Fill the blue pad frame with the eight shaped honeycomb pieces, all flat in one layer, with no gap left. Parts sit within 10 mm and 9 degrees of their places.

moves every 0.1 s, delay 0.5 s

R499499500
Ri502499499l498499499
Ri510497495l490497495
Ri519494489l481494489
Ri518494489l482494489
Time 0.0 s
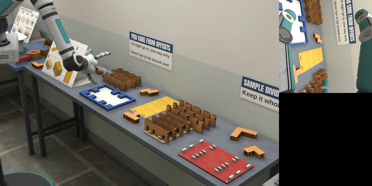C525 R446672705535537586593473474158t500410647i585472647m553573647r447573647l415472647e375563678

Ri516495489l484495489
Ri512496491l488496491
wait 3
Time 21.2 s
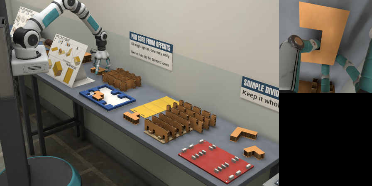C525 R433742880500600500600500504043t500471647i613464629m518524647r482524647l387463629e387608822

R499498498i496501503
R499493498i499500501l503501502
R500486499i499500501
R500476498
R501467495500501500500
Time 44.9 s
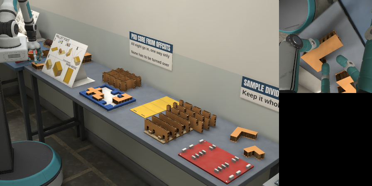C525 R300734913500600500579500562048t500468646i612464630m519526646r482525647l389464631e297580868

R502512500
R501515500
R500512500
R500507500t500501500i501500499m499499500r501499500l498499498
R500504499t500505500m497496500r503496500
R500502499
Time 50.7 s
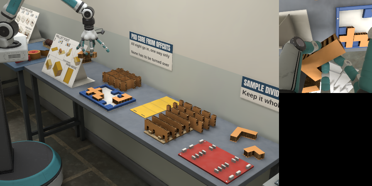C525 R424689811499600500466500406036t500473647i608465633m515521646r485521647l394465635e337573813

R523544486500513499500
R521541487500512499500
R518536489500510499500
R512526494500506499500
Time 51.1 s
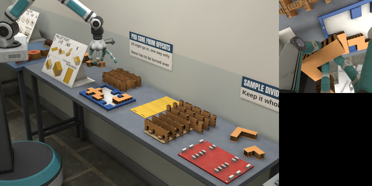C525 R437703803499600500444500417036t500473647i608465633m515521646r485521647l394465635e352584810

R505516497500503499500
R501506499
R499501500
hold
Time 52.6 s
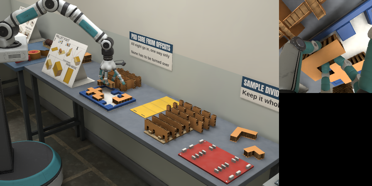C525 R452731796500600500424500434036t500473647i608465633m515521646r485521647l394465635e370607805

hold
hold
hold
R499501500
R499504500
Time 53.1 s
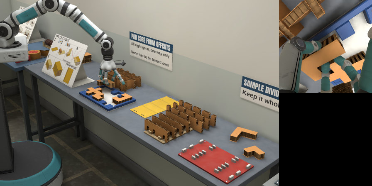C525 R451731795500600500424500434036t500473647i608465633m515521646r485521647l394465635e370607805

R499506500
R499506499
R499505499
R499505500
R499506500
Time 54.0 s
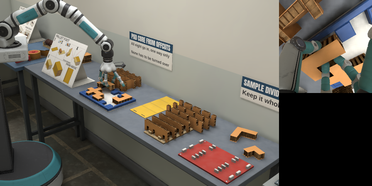C525 R451734794500600499424500434036t500473647i608465633m515521646r485521647l394465635e371609804

R499504500t500499500m501501500r499501500
R499502500t500499500m501501500r499501500l499500499
Rt500497500m502503500r498503500l501500501
Rt500496500i502499499m503504500r497504500l498499498
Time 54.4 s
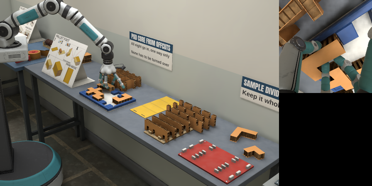C525 R451738794500600500424499434036t500473647i608465633m515521646r485521647l395466636e372611804

Rt500495500l497499498
hold
Rt500497500
R499498500t500500499i501500499l496499496
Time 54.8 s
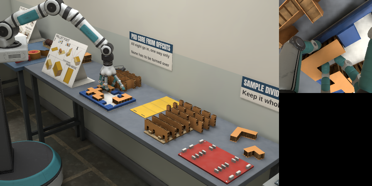C525 R451740794500600499424500434038t500472647i608465633m516522646r484522647l394466635e373612804

R499493500t500501500i502500498l496499496
R499485500i502499498
R499472500l494498495
R498461501500499500500
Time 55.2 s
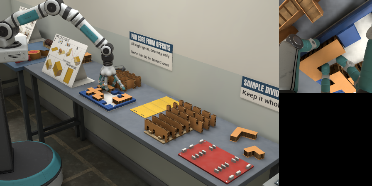C525 R451740794500600500424500434048t500467647i610464632m518526646r482525647l394465635e373612804

R494454506500497500500
R491450512500495500500t500498500m501501500r499502500
R488449515500493501500t500495500m503504500r497504500l497499497
R487450516500492501500t500492500m505507500r495507500
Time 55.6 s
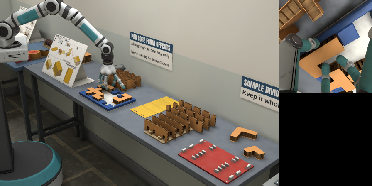C525 R451737795500600500424500434048t500468646i612464630m519526646r482526647l393466635e372611804

R488450516500491500500t500490500m507509500r493509500
R488450516500491500500t500489500m507510500r493510500
R487450516500492501500t500489500m507510500r493510500
R486452517501492501500t500489500m507510500r493510500
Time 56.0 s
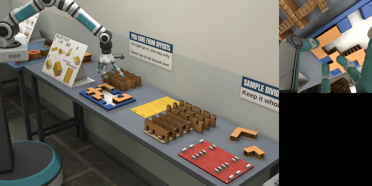C525 R449718797500600499427500431048t500467647i612463629m519526646r481526647l389464631e365598806

R484461522501489501500t500489500m507510500r493509500
R480471527500487501500t500488500m507510500r493510500
R475481532500484500500t500488500m507510500r493510500
R473488535500482500500t500489500m507509500r493510500
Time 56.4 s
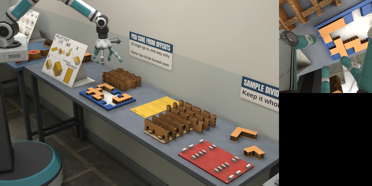C525 R444696804501600499437500422070t500456647i612463629m525535647r475535647l389464631e353585810

R472491537500482501500t500489500m507509500r493509500
R472492537501481501500t500491500m506508500r494508500
R472492536501481500500
R472492536500482500500
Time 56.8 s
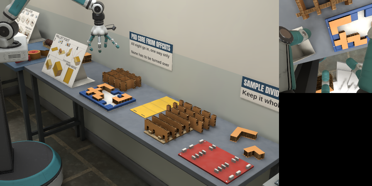C525 R437679814500600499451499413098t500443647i612463629m533546647r467546647l389464631e343577814

R472493536500482501500
R472495536501481501500
R473496536501481500500
R473497537501482500500
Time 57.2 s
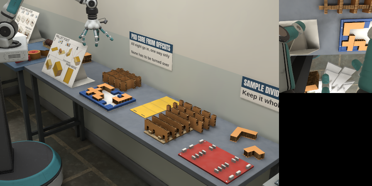C525 R425675831500600499477499403125t500429647i612463629m541557647r459557647l388464630e332571819

R472497537501482501500
R472497536500481501500
R472498535500481500500
R472499536501482500500
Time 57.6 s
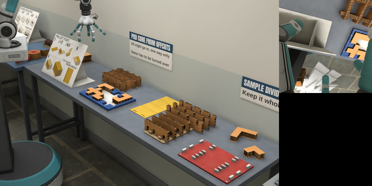C525 R412672847500600499506499400131t500426647i612463629m543560647r457560647l388464630e323567822

R472499536501482501500
R473499536501481501500
R472500535501481500500
R472500535501481500500
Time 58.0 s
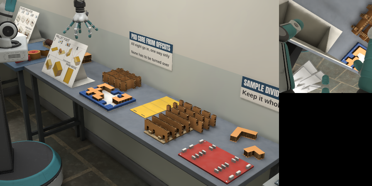C525 R400671864500600499535499406131t500426647i612463629m543560647r457560647l388464630e317565825

R472500536501482501500
R472501536500482501500
R473502536500481500500
R473502536501481500500
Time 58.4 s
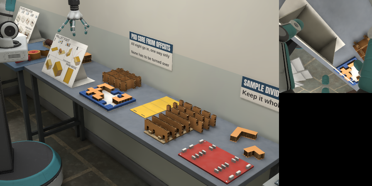C525 R388671881500600499560499420131t500426647i612463629m543560647r457560647l388464630e313565828

R472503536501482500500
R472505535501482501500
R472508535501481501500
R473510536501481500500
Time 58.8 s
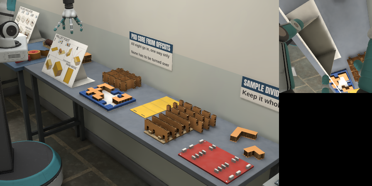C525 R376672897500600499580500440131t500426647i612463629m543560647r457560647l388464630e311565832

R472511536501482500500
R472511536501482500500
R473511536500481500500
R474512534500482501500
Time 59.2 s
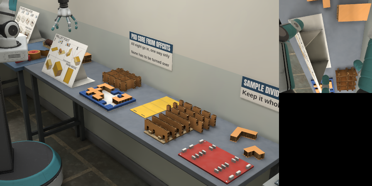C525 R363674914500600499594500466131t500426647i612463629m543560647r457560647l388464630e310567839

R477516528501485501500
R483522521501489500500
R489534513501493500500
R494545507501496500500
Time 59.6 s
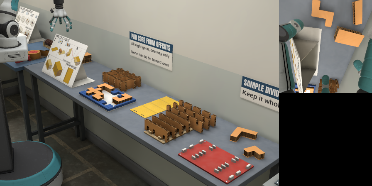C525 R351679930500600500600500494131t500426647i612463629m543560647r457560647l388464630e310570849

R496550503501498500500
R496551503501498500500
R496552503500497500500
R496551503
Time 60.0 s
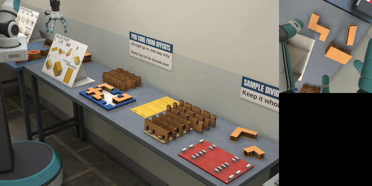C525 R341687944500600499598500518131t500426647i612463629m543560647r457560647l388464630e310576859

R497547502501499500500
R498540501501499500500
R499528499
R499517499
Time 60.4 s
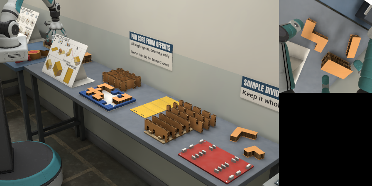C525 R339708947500600500597500522131t500426647i612463629m543560647r457560647l388464630e312584870

R499507498
hold
R500498499
hold
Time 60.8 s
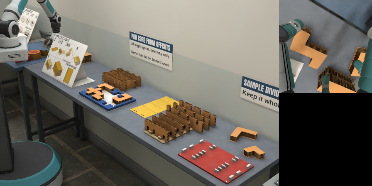C525 R338730948500600499597500525131t500426647i612463629m543560647r457560647l388464630e315595880

hold
hold
hold
R500499498
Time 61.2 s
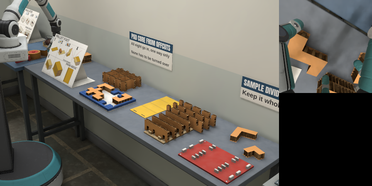C525 R338735948500600500597500525131t500426647i612463629m543560647r457560647l388464630e316597882

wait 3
R499501499
R499505500
R499511501
R499514500
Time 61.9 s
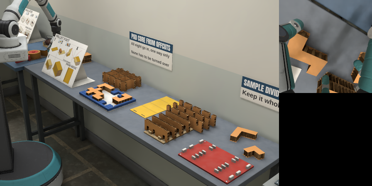C525 R338735948500600500597500525131t500426647i612463629m543560647r457560647l388464630e316597882

R499512499
R499508499
R497503498
R496501497
R495500496
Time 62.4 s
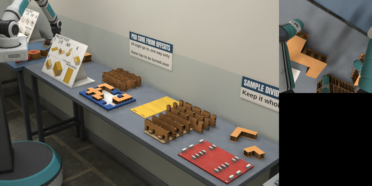C525 R338737948500600499597500525131t500426647i612463629m543560647r457560647l388464630e316599883

R494499496
R490498495
R486498492
R482499490
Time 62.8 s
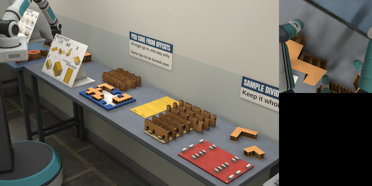C525 R338742948500600499597500525131t500426647i612463629m543560647r457560647l388464630e317602885

R480499489
R482499490
R484499491
R489499494
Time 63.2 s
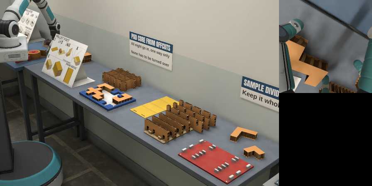C525 R335742947500600500597500525131t500426647i612463629m543560647r457560647l388464630e315601884

R494498497
R498497498
R501497500
R502498500
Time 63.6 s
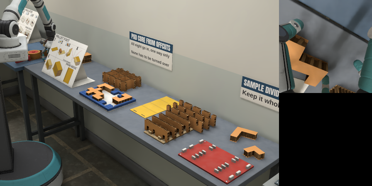C525 R327742943500600500597500525131t500426647i612463629m543560647r457560647l388464630e311598883

hold
hold
R499492499
R499484499
